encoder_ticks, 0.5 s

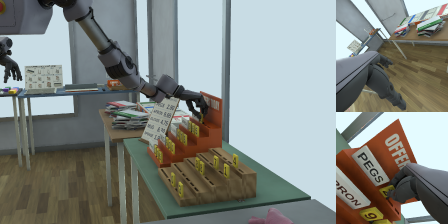R joints 29 18 35 -47 -55 69, 528 -603 195, -21 -41 -89, 55 -80 25, 1, tips 14 39 124, 21 56 125, 5 56 125, -12 43 56, -28 40 51. L joints 24 24 90 24 -77 0, 593 424 346, 0 0 -100, -100 0 0, 96, tips 15 12 123, 26 -105 124, 5 -106 125, -16 -106 122, -40 -102 103. Torso joints 715. Base. Camera -1168 -868 547, 95 24 -19, 24 -97 -2
2383,2252,2442,1514,1423,2828,1,14,39,124,21,56,125,5,56,125,-12,43,56,-28,40,51,2318,2324,3070,2324,1177,2047,96,15,12,123,26,-105,124,5,-106,125,-16,-106,122,-40,-102,103,715,0,0,2048

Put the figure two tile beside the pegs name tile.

2380,2252,2446,1512,1423,2830,8,14,35,124,21,60,126,5,61,125,-12,43,56,-28,40,51,2318,2324,3070,2324,1177,2047,96,15,12,123,26,-105,124,5,-106,125,-16,-106,122,-40,-102,103,715,0,0,2048
